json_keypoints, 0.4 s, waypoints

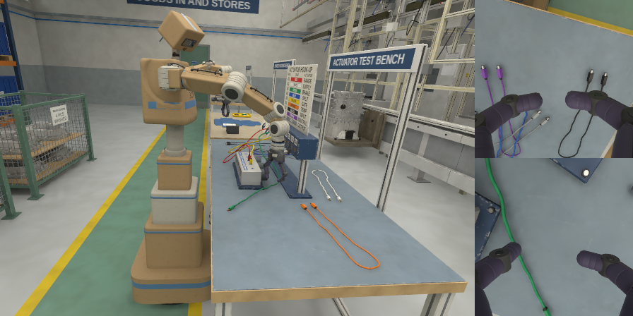R 494 -406 95, 0 0 -100, 50 -87 0, 58, tips 0 -44 144, 0 31 132. L 303 361 239, 0 0 -100, -29 96 0, 22, tips 0 19 130, 0 -19 131. Base. Camera 210 -1471 550, 10 94 -32, 99 -9 5
{"right": {"points": [493.9, -406.1, 214.6, 474.5, -372.2, 94.7, 513.3, -439.4, 94.5], "thumb": [0.0, -43.5, 144.4], "index": [0.0, 30.7, 131.8]}, "left": {"points": [302.7, 361.3, 359.0, 296.5, 380.6, 238.9, 308.7, 340.7, 239.1], "thumb": [0.0, 19.4, 130.2], "index": [0.0, -18.9, 130.5]}, "base": [0.0, 0.0, 0.000]}

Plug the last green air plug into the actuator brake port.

{"right": {"points": [493.8, -405.9, 214.6, 480.5, -382.8, 94.7, 506.9, -428.5, 94.5], "thumb": [0.0, -28.1, 130.4], "index": [0.0, 20.7, 131.1]}, "left": {"points": [302.7, 361.5, 359.0, 296.4, 380.7, 238.9, 308.6, 340.8, 239.2], "thumb": [0.0, 19.8, 130.3], "index": [0.0, -19.5, 130.8]}, "base": [-0.2, -0.2, 0.000]}
